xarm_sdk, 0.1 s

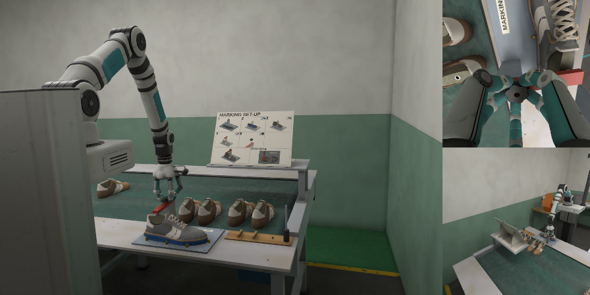R 574 25 142, 0 0 -100, -45 90 0, 28, tips 0 -22 146, 21 -9 146, 14 18 146, -14 17 146, -20 -6 146. Base. Camera -626 -634 578, 93 32 -17, 32 -95 -5
arm.set_servo_cartesian([574.4, 25.0, 142.0, -180.0, -0.3, -153.5])
arm.set_gripper_position(152)
arm.move_thumb(0.0, -21.5, 145.6)
arm.move_index(20.5, -8.6, 146.2)
arm.move_middle(14.0, 17.7, 146.2)
arm.move_ring(-14.0, 17.4, 146.5)
arm.move_little(-19.9, -6.1, 145.9)
base.move(0.0, 0.0, 0.0)

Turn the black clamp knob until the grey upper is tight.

arm.set_servo_cartesian([574.1, 25.5, 142.1, -179.9, -0.3, -180.1])
arm.set_gripper_position(74)
arm.move_thumb(0.0, 1.5, 131.9)
arm.move_index(-12.4, 5.6, 120.9)
arm.move_middle(-7.7, -10.2, 121.6)
arm.move_ring(8.0, -10.9, 121.8)
arm.move_little(13.1, 2.2, 121.9)
base.move(-0.1, 0.1, 0.0)
